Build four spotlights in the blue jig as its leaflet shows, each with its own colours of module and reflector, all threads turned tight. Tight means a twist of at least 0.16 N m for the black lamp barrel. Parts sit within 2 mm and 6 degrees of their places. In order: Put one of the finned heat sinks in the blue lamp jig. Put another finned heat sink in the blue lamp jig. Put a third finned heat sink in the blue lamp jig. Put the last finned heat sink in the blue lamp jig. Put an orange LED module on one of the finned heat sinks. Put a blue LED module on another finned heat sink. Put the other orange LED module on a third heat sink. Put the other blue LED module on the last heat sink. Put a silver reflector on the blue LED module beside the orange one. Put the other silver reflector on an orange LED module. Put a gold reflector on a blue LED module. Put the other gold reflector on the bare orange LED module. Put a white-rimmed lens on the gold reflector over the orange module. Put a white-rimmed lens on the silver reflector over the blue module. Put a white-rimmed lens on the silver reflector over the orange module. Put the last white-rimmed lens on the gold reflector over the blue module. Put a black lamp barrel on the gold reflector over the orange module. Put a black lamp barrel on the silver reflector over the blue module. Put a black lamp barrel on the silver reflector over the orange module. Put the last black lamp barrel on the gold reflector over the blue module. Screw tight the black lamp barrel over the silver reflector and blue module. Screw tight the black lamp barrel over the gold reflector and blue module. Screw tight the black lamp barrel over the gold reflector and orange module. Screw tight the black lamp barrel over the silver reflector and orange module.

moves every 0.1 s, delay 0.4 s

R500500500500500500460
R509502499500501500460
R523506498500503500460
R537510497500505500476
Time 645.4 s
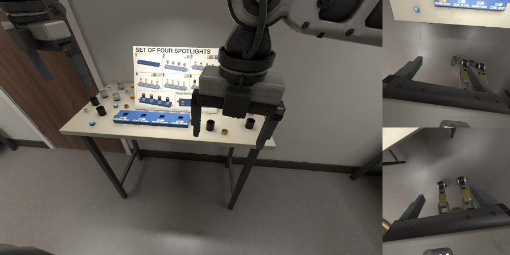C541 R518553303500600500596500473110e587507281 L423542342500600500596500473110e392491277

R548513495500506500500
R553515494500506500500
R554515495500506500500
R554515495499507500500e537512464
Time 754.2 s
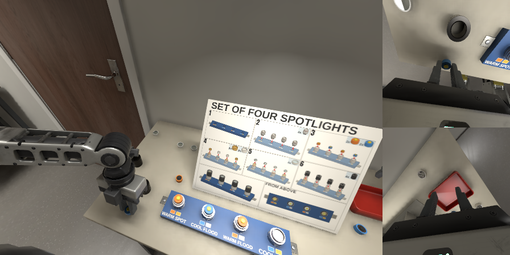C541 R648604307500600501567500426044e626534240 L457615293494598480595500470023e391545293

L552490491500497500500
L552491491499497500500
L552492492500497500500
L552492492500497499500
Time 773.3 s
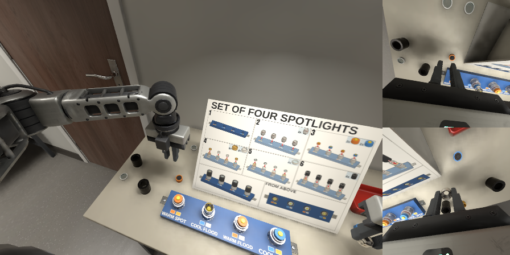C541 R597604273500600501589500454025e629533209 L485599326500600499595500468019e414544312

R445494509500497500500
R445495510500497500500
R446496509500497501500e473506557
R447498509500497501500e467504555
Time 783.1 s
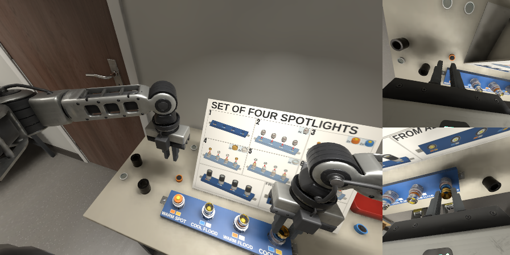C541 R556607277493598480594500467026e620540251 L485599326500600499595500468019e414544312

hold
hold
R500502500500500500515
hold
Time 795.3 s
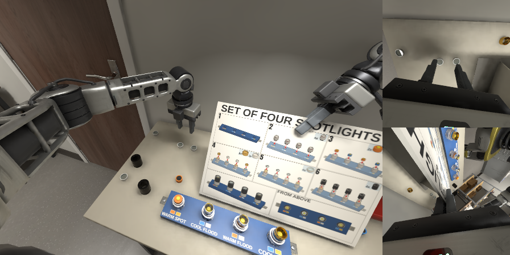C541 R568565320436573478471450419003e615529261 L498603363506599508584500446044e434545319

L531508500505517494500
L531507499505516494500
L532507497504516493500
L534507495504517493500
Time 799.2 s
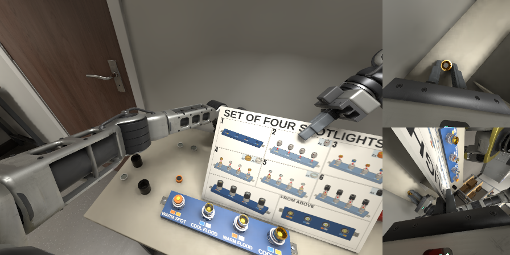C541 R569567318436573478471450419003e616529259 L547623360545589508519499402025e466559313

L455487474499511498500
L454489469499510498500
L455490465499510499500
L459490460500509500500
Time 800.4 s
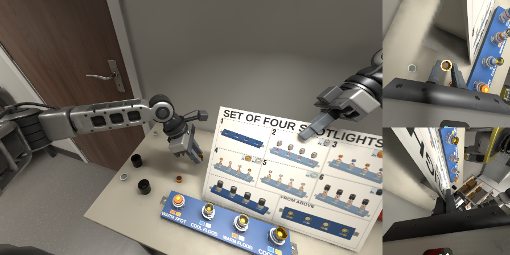C541 R569567318436574477471450418003e616529259 L506603327548587493484500401025e412552308

R486500519 L487508471499507501500
R488502516 L493513484499505501500
R492504510 L498515494500503501500
R497505504 L500511499
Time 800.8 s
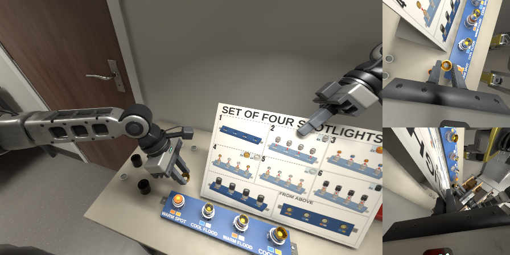C541 R567564320436574477471450418003e615528261 L495599306545588488475500403025e400548300

R499504501 L500505500
R500502500
hold
hold
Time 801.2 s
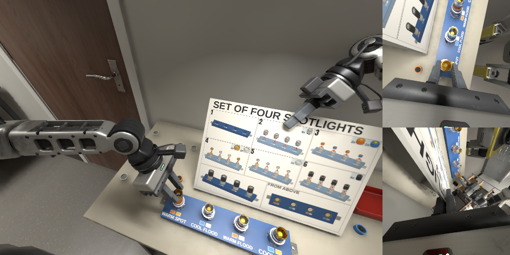C541 R563565326436574477472450418003e609529268 L492604298543589485468499405025e397549297

hold
L499502500
L499505500
L499506500
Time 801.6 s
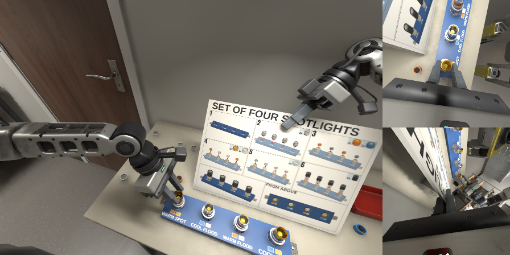C541 R562567327436573477472450418003e609529268 L492605298543589485467499405025e397550297

L500505500
L500504500
L500503500
hold
hold
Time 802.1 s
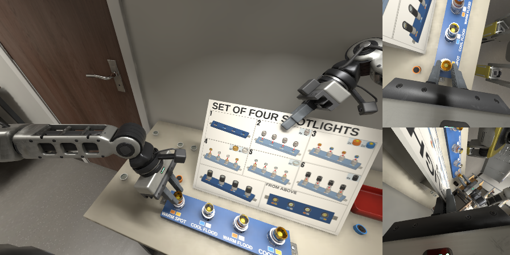C541 R562567327436573477472450418003e609529268 L492607298543589485467499405025e397550297

R500500500500500500540 L500501499500500500515
R500500500500500500540
R500500500500500500540
hold
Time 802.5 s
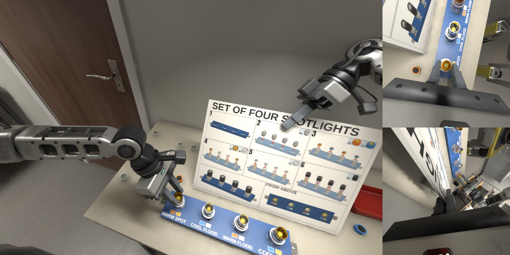C541 R562567327436574477472450418003e609529268 L492608298543589485467500405025e397551297

hold
hold
R500493501 L500496501500499500500
R501480502 L500488501500498501500
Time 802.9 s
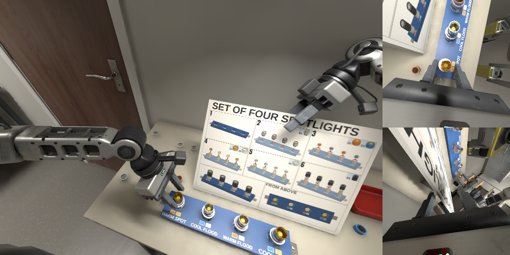C541 R562566327436574478472450418060e609529268 L492608298543589485467500405040e397551297

R501470503 L498484501501495502500
R501468504e494481505 L496485502501490503500
R502472502500498499500e493483506 L492489505501486504500
R504479499501496497500 L488492507501484505500
R507486493502492494500 L484495508501482505504
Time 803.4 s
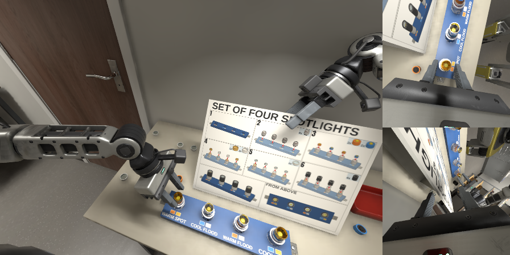C541 R563563327436573477471450418060e609528268 L492606298543589485469499405040e397550297

R512488486503489492500 L481497509500482505500
R517492479503488491494 L478499509499482505500
R521498473504487492500 L476501510499482506500
R524505470505487492500 L476503510499482506500
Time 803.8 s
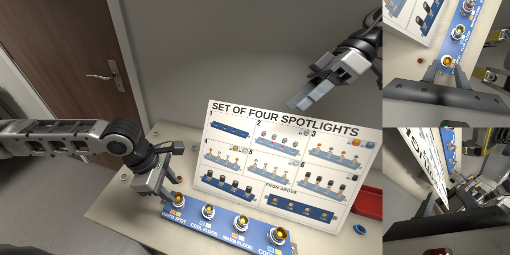C541 R564551328438575476473451417060e606521270 L488601300539592494487500401040e395548296

R525510468505487492500 L475504510499482506500
R526516466505486492500 L474505510499482506500
R527521466506486492500 L474505510498482505500
R527526465507486492500 L474506511498482505500
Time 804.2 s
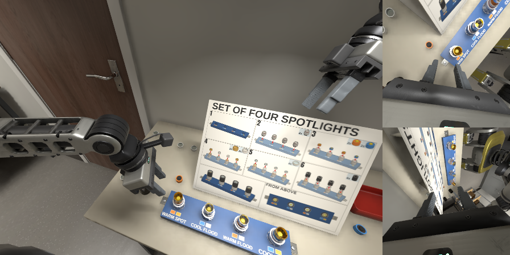C541 R570548320452583471482458411054e609517266 L479601304532595504514499401044e390544292

R527529465507486493500e520507461 L473506510498482505500
R528531465507486494500 L473507510497482505500
R528532466508486494500 L474507510497482505500
R527534466508486494500 L475508510497482504500
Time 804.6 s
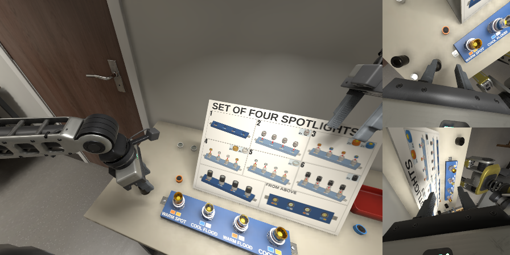C541 R581554305469590470496468405054e619519254 L468603309523597509540499408044e386541287

R527535467508487495500 L476508510496482504500
R527535467508487496500 L477509510496482504500
R526536468508486496500 L478510510496482504500
R526535469508486496500 L480511509496483503500
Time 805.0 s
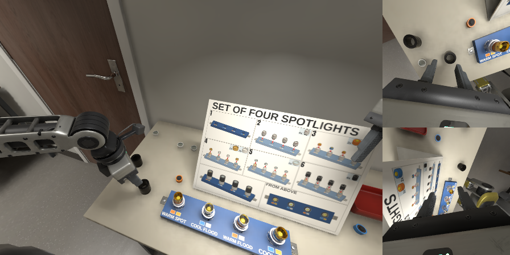C541 R593567290483596476514478403054e627523236 L457605313513599510563500422044e383539283

R525534469509487497500 L484512508495483503500
R523531472508488498500 L488512508495484503500
R519526477506490498500 L493512507496486502500e504503507
R514519484505492498500 L496511506498490501500e505502507
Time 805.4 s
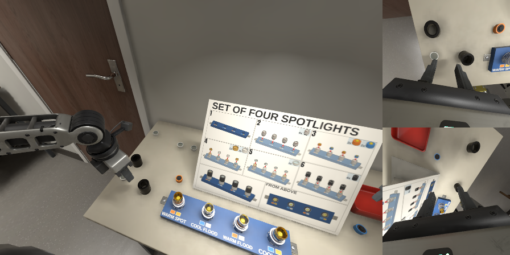C541 R604583276494599486532489406054e629528215 L447609317505600507581500442044e382538281

R508513489503495499500 L499511506499494501500
R505507494502498500500 L500509504
hold
R500500500500500500500 L500501501
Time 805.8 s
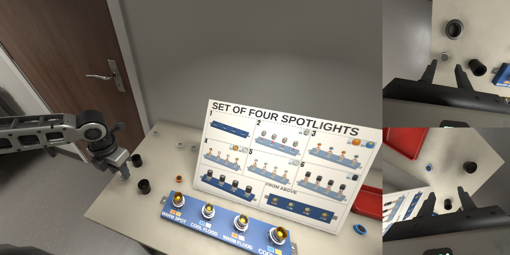C541 R614596265499600497548498412054e627530196 L442614321501600501593500462044e383539283

hold
hold
hold
L500507500
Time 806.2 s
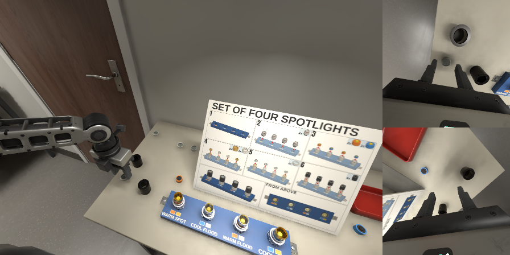C541 R617600261500600500552500415054e625529191 L441618322500600499595500468044e385541284

L500514501
L499513501
L500508500
hold
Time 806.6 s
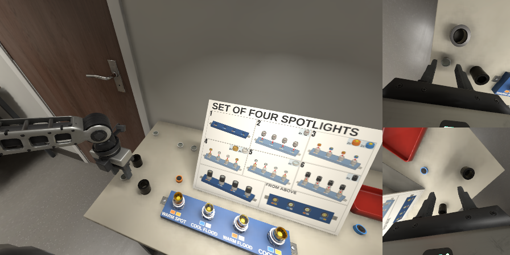C541 R616600261500600500552500415054e625529191 L441618323500600500595500467044e385541284

hold
hold
L500500500500500500476
hold
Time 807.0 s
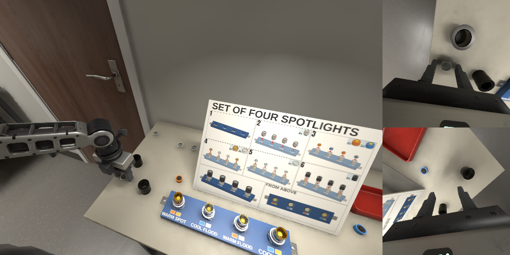C541 R616600262500600500552500415054e625529192 L441623323500600500594500467044e385543285

hold
hold
hold
L500500500500500500494
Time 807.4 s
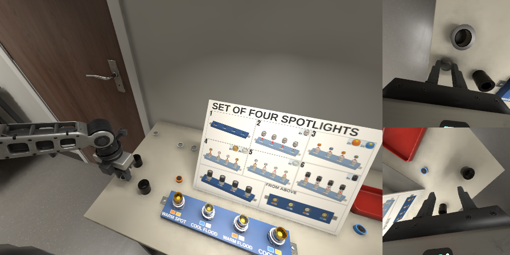C541 R616600262500600500552500415054e625529191 L441623323500600500595500467025e385543285

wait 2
L501488499
L504475498
L515469493
L527470487
L537472483
L543475480
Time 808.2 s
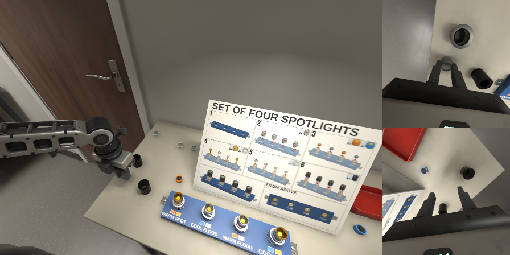C541 R616600261500600500552500415054e625529191 L442620322500600500595500467025e385542285

L546479478e525510529
L546482478e529510531
L547484478e537512533
L547485477e542514532
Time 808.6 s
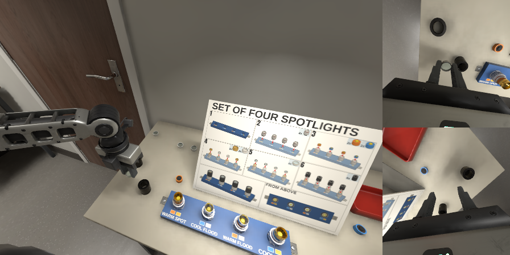C541 R616600262500600500552500415054e625529192 L454607317500600500595500467025e387542288

L545489478e545513529
L542493480e545510525
L533502484
L523509489
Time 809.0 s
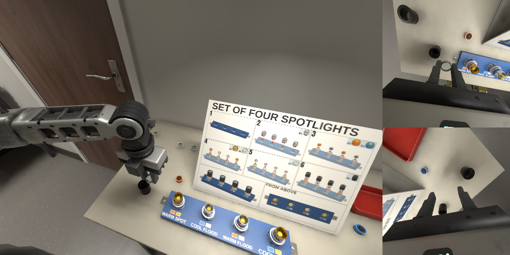C541 R616600262500600500552500415054e625529191 L474599307499600500594500467025e400547301

L512515494
L504516498
L500511500
hold
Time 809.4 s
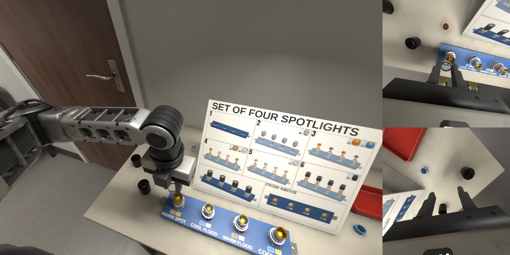C541 R616600262500600500552500415054e625529191 L490598299499600500594501467025e418551312

L500501500
hold
hold
hold
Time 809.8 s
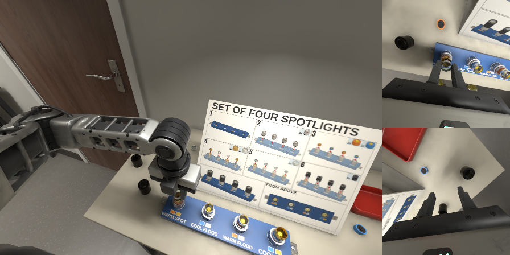C541 R616599262500600500552500415054e625529191 L492603298500600500595500467025e421555312

L500502500
L501505501
L501506501
L500505500
L500504499
L500504500
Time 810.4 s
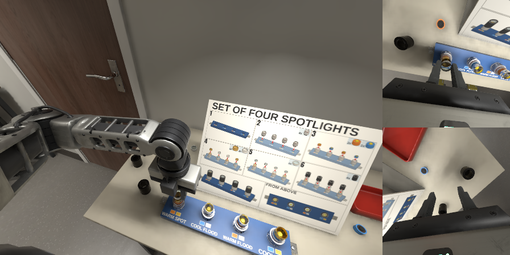C541 R616600262500600500552500415054e625529191 L492604298500600500595500467025e421555311

hold
hold
L500501501500500500515
hold
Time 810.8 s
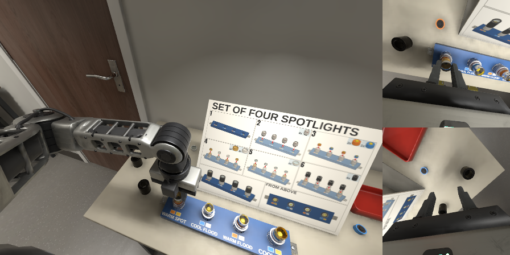C541 R616600262500600500552500415054e625529191 L492606298500600500594500467025e421556311

hold
hold
L500498500
L499490501
L498482505
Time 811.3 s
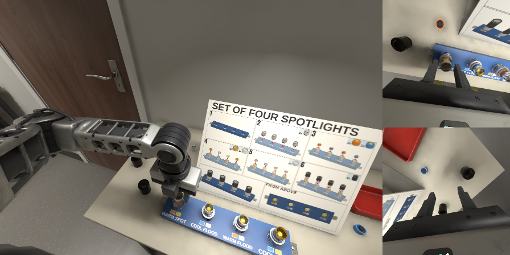C541 R616600261500600500552500415054e625529191 L492606299500600499594500467040e421556311

L492482517
L487488530500500500504
L482495541
L480500547
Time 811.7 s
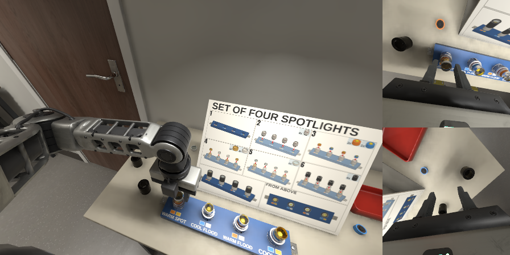C541 R616600262500600500552500415054e625529191 L492605299500600500594500467040e421556311

L478503549
L479505549
L479507549
L479508549
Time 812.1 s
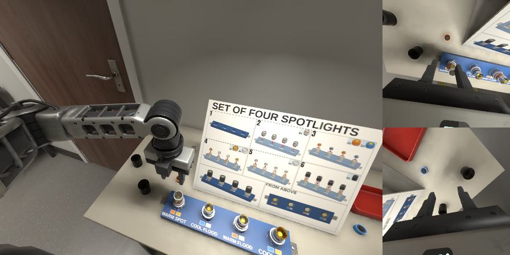C541 R616600262500600500552500415054e625529191 L487599310500600500594500467044e415551310

L479509549e499495501
L479510549
L479510549
L480511549
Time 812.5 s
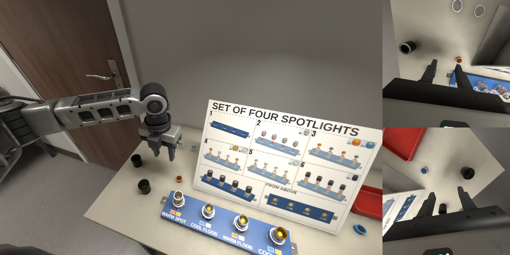C541 R616600262500600500552500415054e625529191 L478601331500600499594500467044e410548308

L481513549
L482515547
L486518540
L490519533501500500500
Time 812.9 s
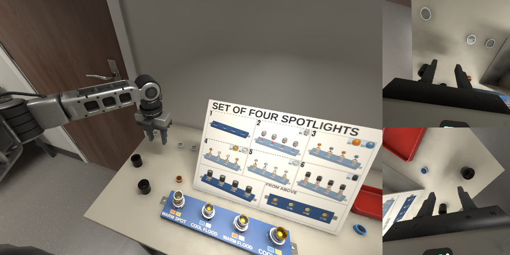C541 R616599262500600500552500415054e625529191 L469605352500600499595500467044e411547309

L495518522
L499515513
L502509506
hold
